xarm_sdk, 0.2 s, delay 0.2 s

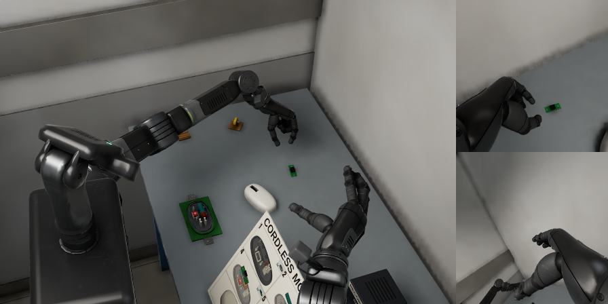R 440 -34 507, -5 98 -20, 90 13 42, 96, tips 15 -12 123, 21 106 124, 4 106 125, -13 107 122, -28 104 102. L 573 505 85, 0 -38 -92, -100 2 -1, 14, tips 15 -27 124, 15 -67 126, 6 -44 74, -10 -40 66, -21 -39 59. Base. Camera 114 -647 1300, 17 68 -72, 97 -24 0
right.set_servo_cartesian([440.4, -34.3, 506.8, 115.9, -62.3, 159.8])
right.set_gripper_position(850)
right.move_thumb(14.9, -12.0, 123.1)
right.move_index(21.1, 105.6, 124.2)
right.move_middle(3.9, 106.3, 125.3)
right.move_ring(-12.5, 106.7, 121.6)
right.move_little(-28.1, 104.4, 102.2)
left.set_servo_cartesian([572.6, 504.5, 85.4, -179.3, -22.4, -91.3])
left.set_gripper_position(122)
left.move_thumb(15.2, -26.5, 124.2)
left.move_index(15.4, -66.8, 125.5)
left.move_middle(6.5, -43.8, 74.0)
left.move_ring(-9.5, -40.0, 66.0)
left.move_little(-21.0, -39.2, 59.2)
base.move(0.0, 0.0, 0.0)

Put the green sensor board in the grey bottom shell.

right.set_servo_cartesian([439.5, -34.3, 507.1, 115.9, -62.2, 159.8])
left.set_servo_cartesian([578.8, 506.3, 81.1, -179.0, -22.0, -91.5])
left.set_gripper_position(120)
left.move_thumb(15.3, -26.4, 124.3)
left.move_index(15.3, -67.0, 125.5)
left.move_middle(6.4, -43.0, 73.6)
left.move_ring(-9.6, -40.0, 66.1)
left.move_little(-20.7, -39.2, 59.3)
base.move(0.0, -0.1, 0.0)
